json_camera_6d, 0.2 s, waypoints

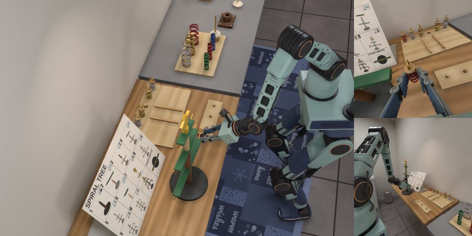R 106 76 1850, -71 19 68, 33 -76 56, 27. Base. Camera 2435, -5 -60 -80
{"arm": {"position": [0.106, 0.076, 1.850], "rotation": [-0.621, -0.624, -0.475, 0.333, -0.758, 0.561], "gripper": 0.027}, "base": [0.000, 0.000, 0.000]}

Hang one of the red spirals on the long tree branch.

{"arm": {"position": [0.105, 0.086, 1.844], "rotation": [-0.623, -0.627, -0.467, 0.349, -0.757, 0.552], "gripper": 0.022}, "base": [0.000, 0.000, 0.000]}
